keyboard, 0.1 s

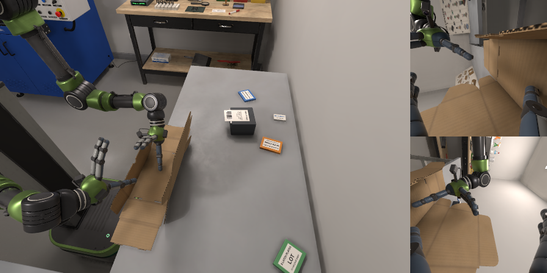R -262 550 381, 52 -5 85, -19 -98 5, 126, tips 0 -103 127, 12 101 129, -12 101 129. L -204 653 448, -8 23 -97, 19 96 21, 126, tips 0 90 138, 12 -101 129, -12 -101 129. Base. Camera 753, 0 75 66, 100 0 0

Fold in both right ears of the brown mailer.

R> f4 s6 k2 q3 l2
